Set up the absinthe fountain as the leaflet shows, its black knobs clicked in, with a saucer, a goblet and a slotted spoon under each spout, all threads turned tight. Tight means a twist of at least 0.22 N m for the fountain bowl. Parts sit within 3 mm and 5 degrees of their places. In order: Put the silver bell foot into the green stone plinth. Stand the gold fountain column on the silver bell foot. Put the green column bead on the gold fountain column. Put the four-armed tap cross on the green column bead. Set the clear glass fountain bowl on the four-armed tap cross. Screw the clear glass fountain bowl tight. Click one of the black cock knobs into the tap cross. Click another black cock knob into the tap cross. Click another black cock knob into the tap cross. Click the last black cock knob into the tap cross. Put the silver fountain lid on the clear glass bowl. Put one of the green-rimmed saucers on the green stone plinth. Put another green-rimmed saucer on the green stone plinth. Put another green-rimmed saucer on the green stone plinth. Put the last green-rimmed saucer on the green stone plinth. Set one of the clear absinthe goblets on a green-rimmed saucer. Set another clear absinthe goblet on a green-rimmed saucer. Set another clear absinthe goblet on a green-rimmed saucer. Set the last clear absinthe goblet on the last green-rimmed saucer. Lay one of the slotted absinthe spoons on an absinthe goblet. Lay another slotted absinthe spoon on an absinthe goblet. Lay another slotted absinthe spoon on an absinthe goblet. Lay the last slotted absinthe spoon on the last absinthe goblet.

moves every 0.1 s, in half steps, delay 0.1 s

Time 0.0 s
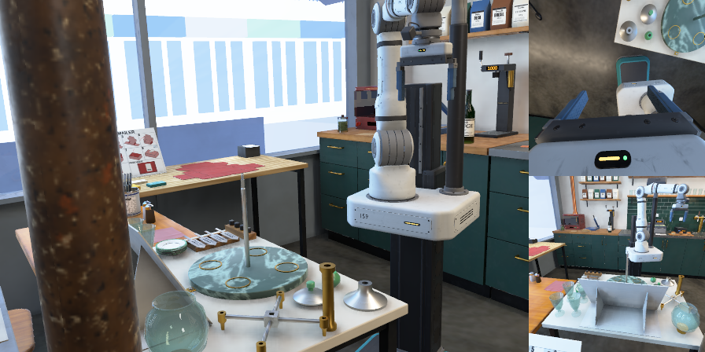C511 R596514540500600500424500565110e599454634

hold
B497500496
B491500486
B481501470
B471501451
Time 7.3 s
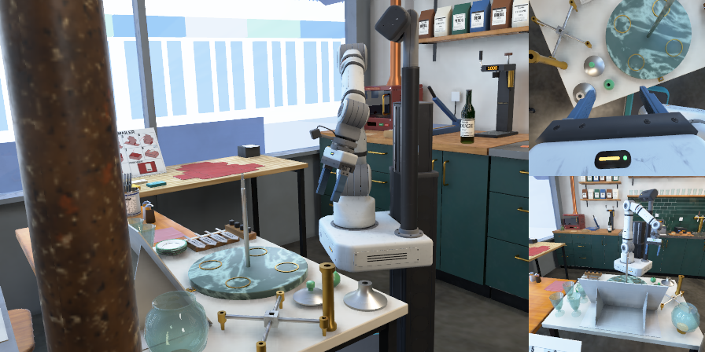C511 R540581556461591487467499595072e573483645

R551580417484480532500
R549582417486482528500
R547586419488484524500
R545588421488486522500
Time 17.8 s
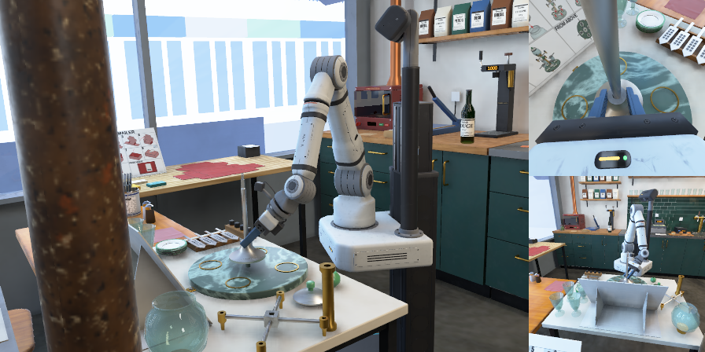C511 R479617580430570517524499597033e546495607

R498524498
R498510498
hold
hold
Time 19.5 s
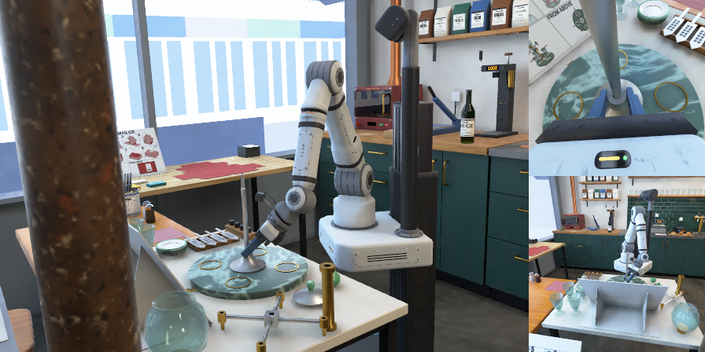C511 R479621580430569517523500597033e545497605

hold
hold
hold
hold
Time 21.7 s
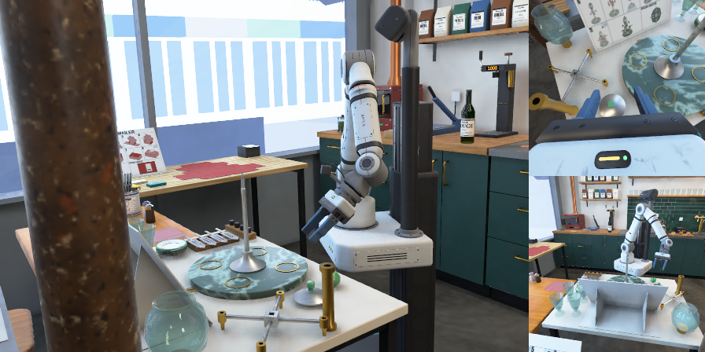C511 R525594531429569485479500598061e572491608

R568474387498460500500
R558488393498458500500
R543504403500462500500
R517524430500472498500
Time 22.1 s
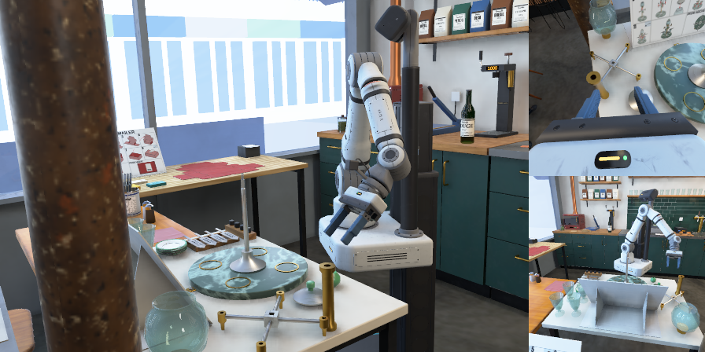C511 R536590512434569469457500590061e574493604

R497534456500484498500
R490526482
R494512494
hold
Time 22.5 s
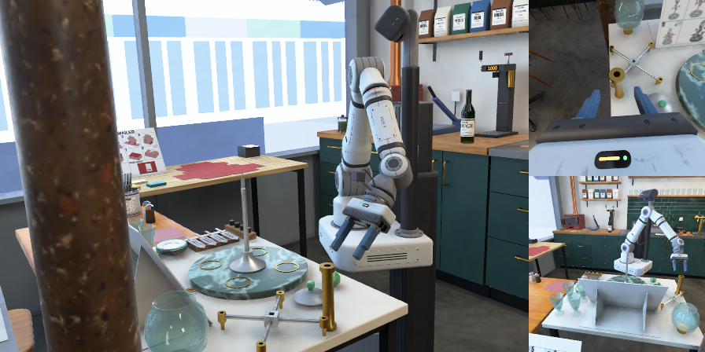C511 R538596501440569461445500584061e574496598

hold
hold
R494518498
R486538494
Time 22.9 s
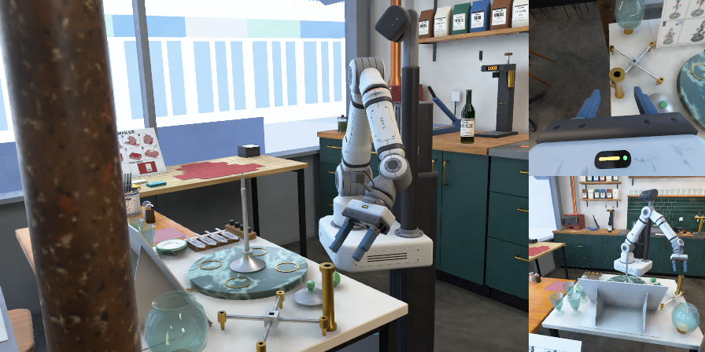C511 R538596501440569460445500584061e574497597

R480552488
R478550486
R478544486
R480542486
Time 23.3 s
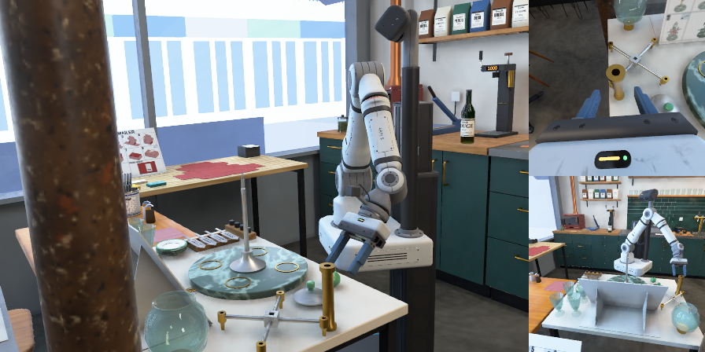C511 R534606499440569461445500584061e572501590

R480538486
R480538486
R480538488
R482536488
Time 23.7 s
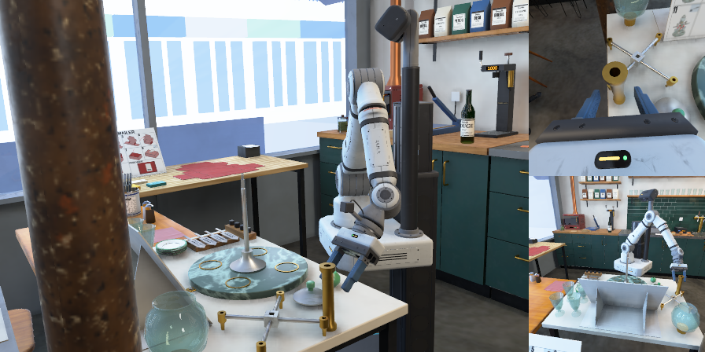C511 R530614497440569461445500584061e570506584

R484534488
R484530488
R490520492
hold
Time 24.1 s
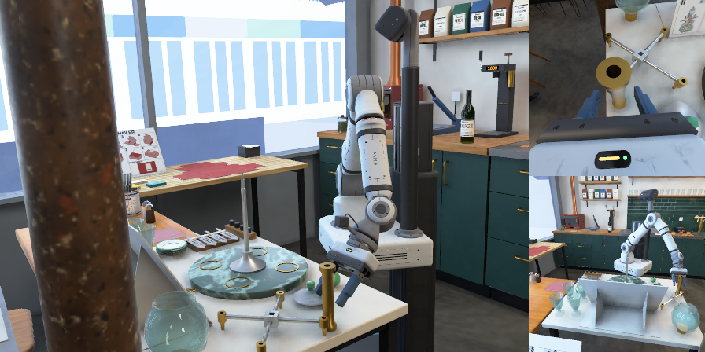C511 R526620494440569461445500584061e568510580

hold
R500498500500500500460
R500500500500500500460
R500500500500500500460
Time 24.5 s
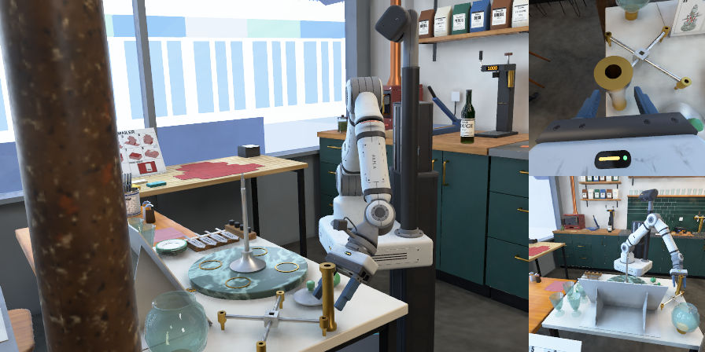C511 R526621494440569461445500584061e568510579

R500500502500500500460
R500498500500500500460
R500498500500500500460
hold
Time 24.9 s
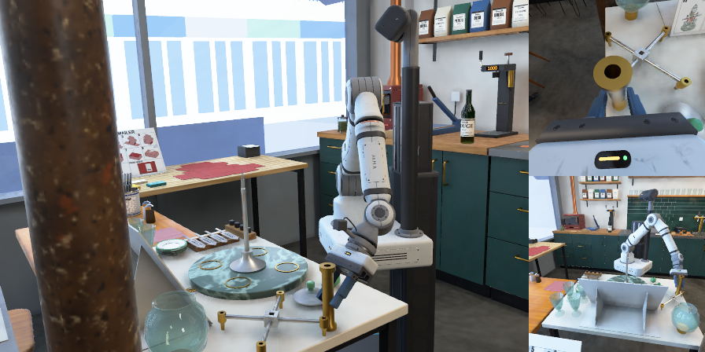C511 R526621494440569461445500584031e568510580

hold
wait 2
R500482502
R498462506500502500500
R486436522500506500500
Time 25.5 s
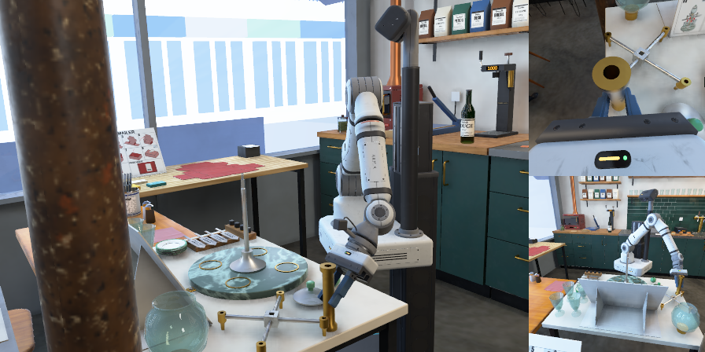C511 R526619494440569461445500584025e568508581

R477422540500508500500
R467410556500512500500
R461404565500514500500
R457406571500514500500
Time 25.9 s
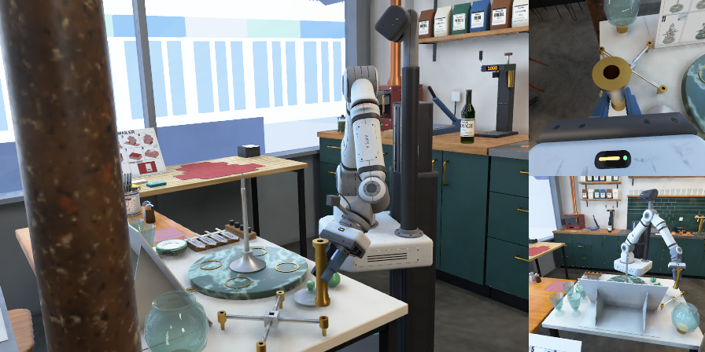C511 R521603503438570464451500587025e567498595

R455408573500514500500
R455408575500516500500
R455408575500516500500
R455410577500518502500
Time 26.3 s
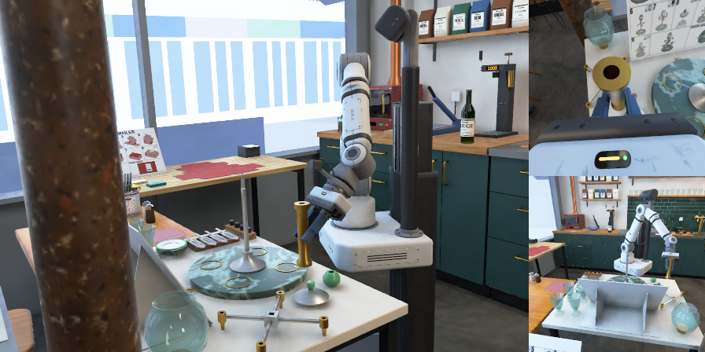C511 R513585517435570471459501591025e566490612

R453412579502518502500
R455414581502520500500
R453414583500522500500
R453416585500524500500
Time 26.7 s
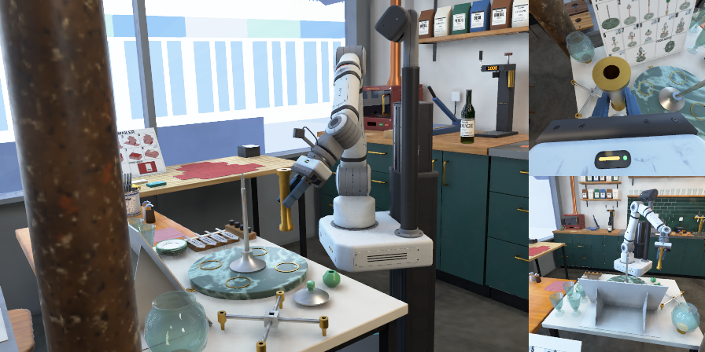C511 R504567533432570479471500596025e567485628

R451418585500524502500
R451422587500524502500
R449424591500526502500
R449430595502530500500
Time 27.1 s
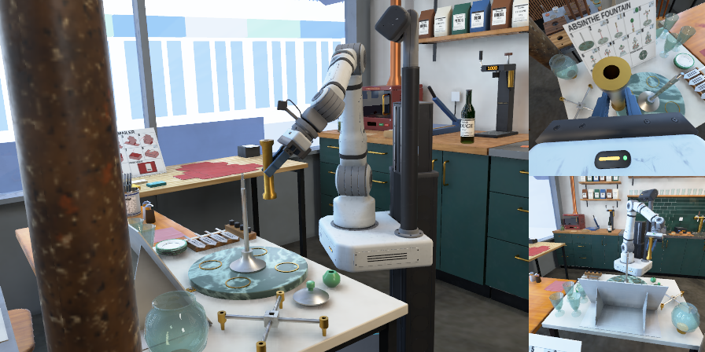C511 R494552550429570490487501599025e570483640

R447436597502532500500
R445452599500536500500
R447466597500536502500
R455482581500532502500
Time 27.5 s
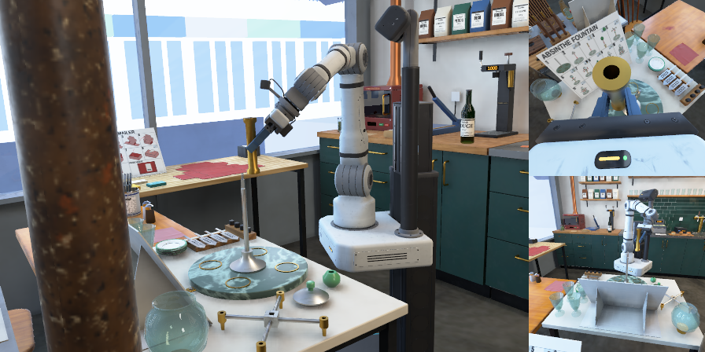C511 R484541569429570506509500600025e572483646

R467490558502526502500
R482496532
R494500510500506500500
R500498502
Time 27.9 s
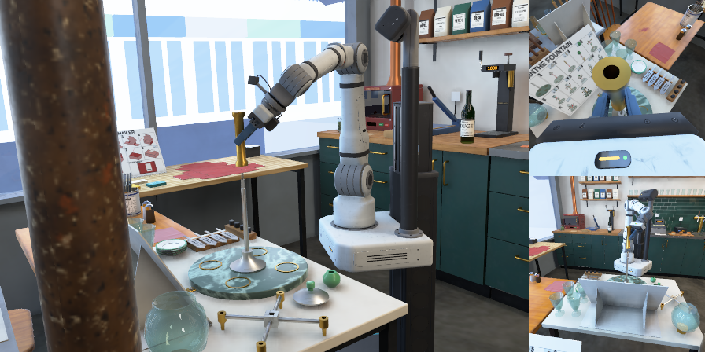C511 R478539580430570517523500597025e572483646

R500498500
hold
R500508500
R500522500
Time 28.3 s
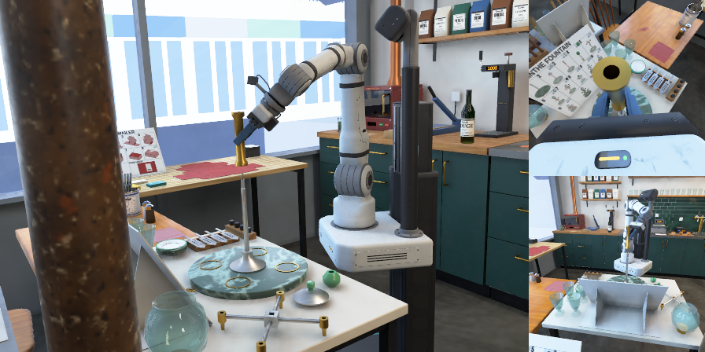C511 R478539580430570517523500597025e572483646

R500534500
R500536500500500502500
R502532500
R502528500
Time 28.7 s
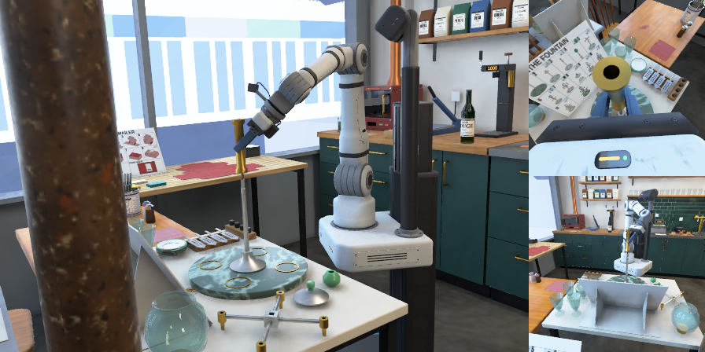C511 R478546580430569517524500597025e571483645

R502520500
R500514500
R500506500
R498504500
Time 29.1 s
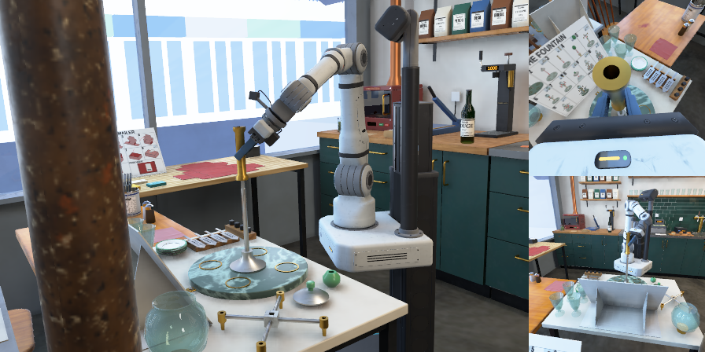C511 R478549580430569517524500597025e570483644

R496506500
hold
R494508500
hold
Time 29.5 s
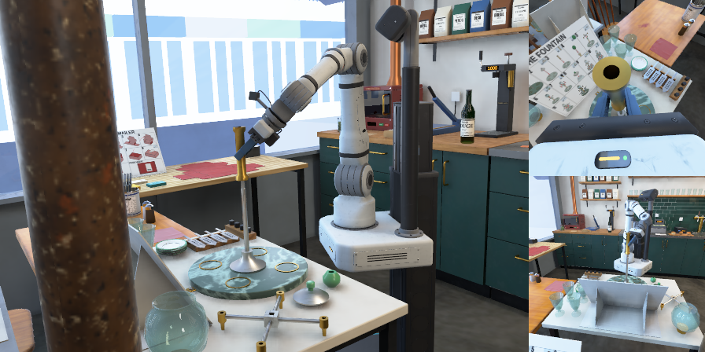C511 R478549580430569517524500597025e570483644

hold
R496504500
R496502500
R496500500
R498500498
hold
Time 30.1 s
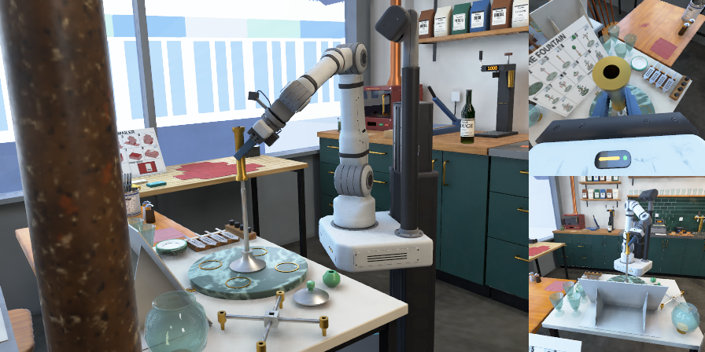C511 R478549580430569517524500597025e570483644

R502500498
hold
R504500500
hold
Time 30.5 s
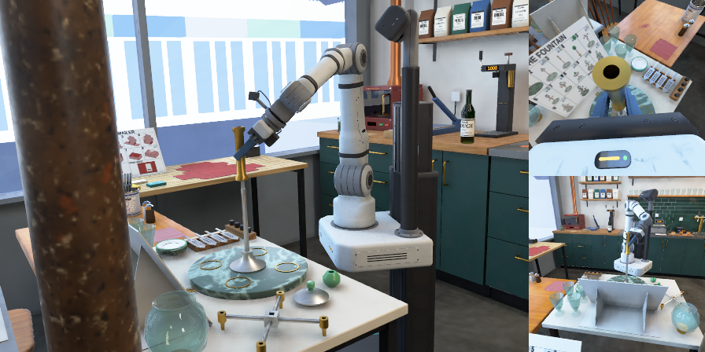C511 R478549579430569517523500597025e570483644

R502500502
R500500504
hold
R498500504
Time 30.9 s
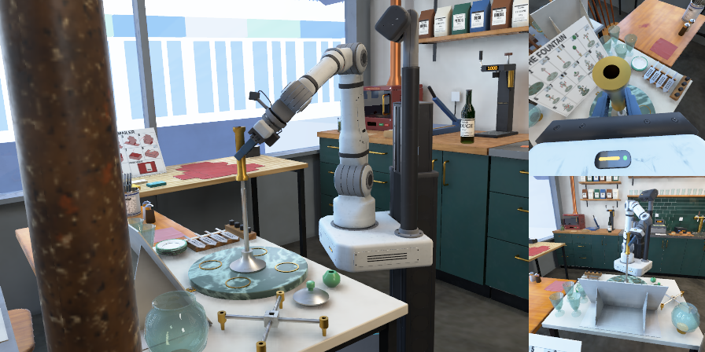C511 R478549580430569517523500597025e571483644

R496500500
hold
R496498498
R498500498
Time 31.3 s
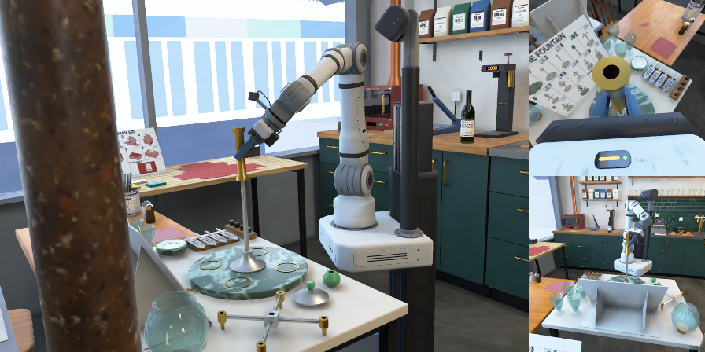C511 R478550580430570517524500597025e570483644

hold
hold
R500508500
R502518500
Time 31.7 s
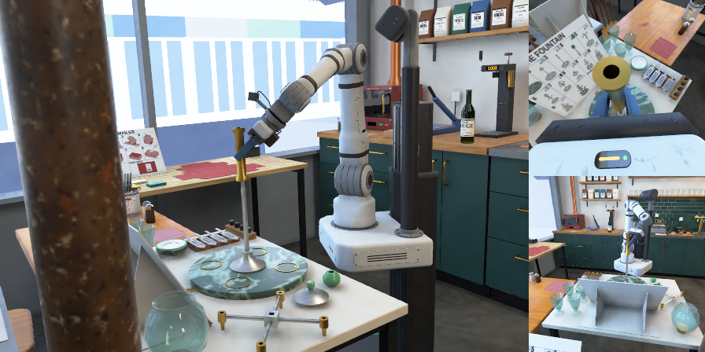C511 R478550580430570517524500597025e570483644

R502526500
R500526500
R500528500
R500526500
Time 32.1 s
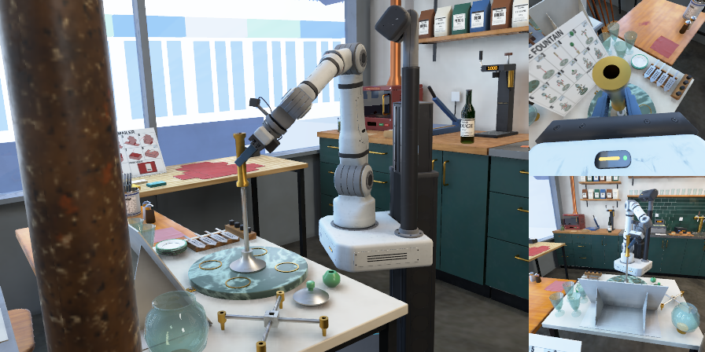C511 R478555580430569517524500597025e569483642

R500528500
R500528502
R500528500
R500528500
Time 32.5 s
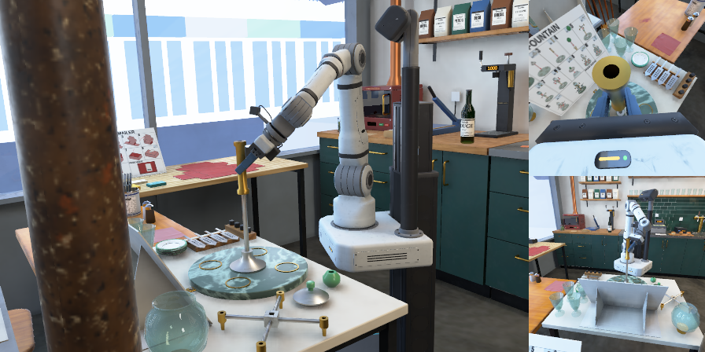C511 R478561580430569517524500597025e568483641

R500528500
R500528500
R500528500
R500528500
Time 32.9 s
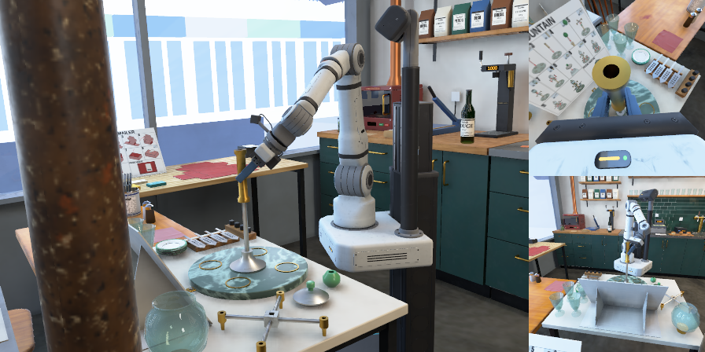C511 R478567580430569517524500597025e567483638

R500528500
R500528500
R500526500
R500528500
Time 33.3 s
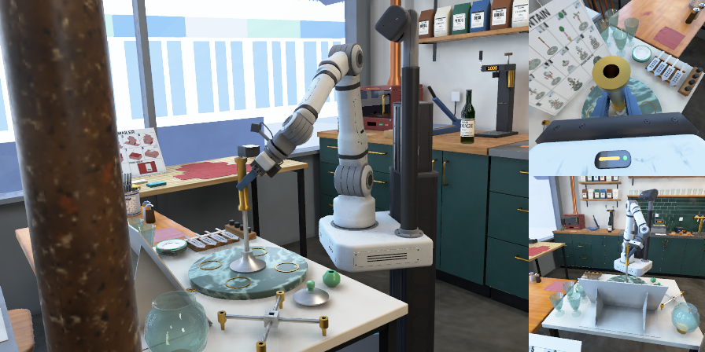C511 R478573580430569517524500597025e565484636

R500528500
R500528500
R500528500
R498528500
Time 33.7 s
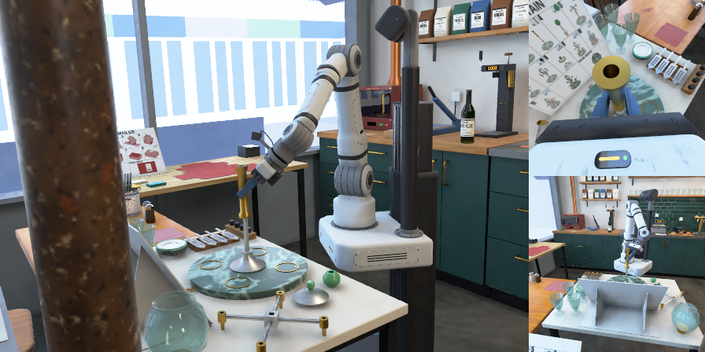C511 R478578580430569517524500597025e563484633

R498528500
R498528500
R498528500
R498530500
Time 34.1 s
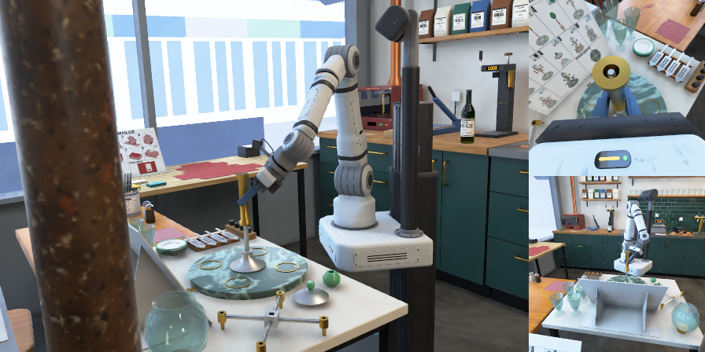C511 R478584580430569517524500597025e561485630

R498528500
R498530500
R498530500
R498530500
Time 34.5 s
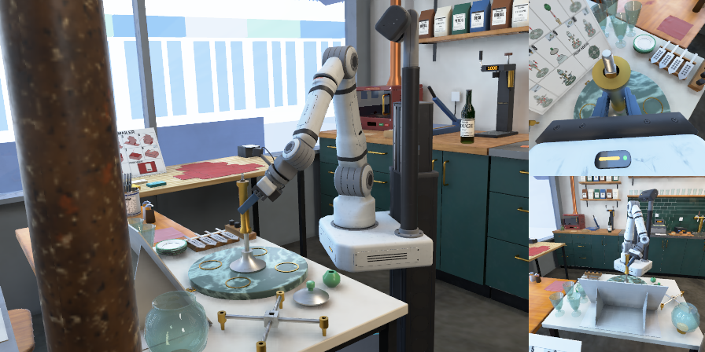C511 R478590580430569517524500597025e559486626

R498528502
R500528500
R500528500
R500530500
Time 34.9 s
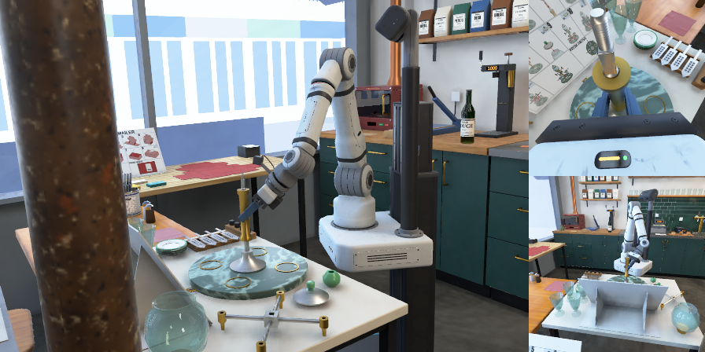C511 R478596580430569517524500597025e556487623

R500528500
R500526500
R500522500
R500518500
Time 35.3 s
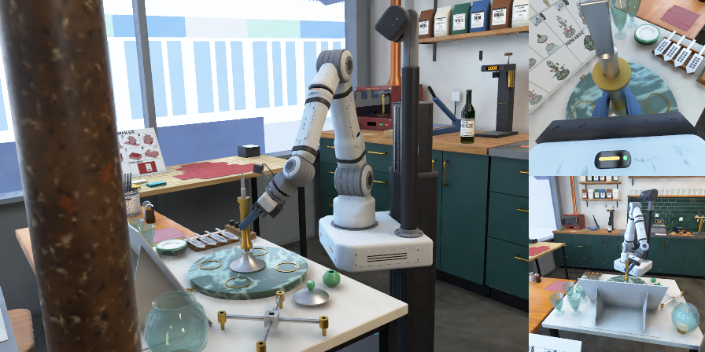C511 R478602580430569517524500597025e554489619

R500510500500498500500
hold
hold
R500500500500500500500
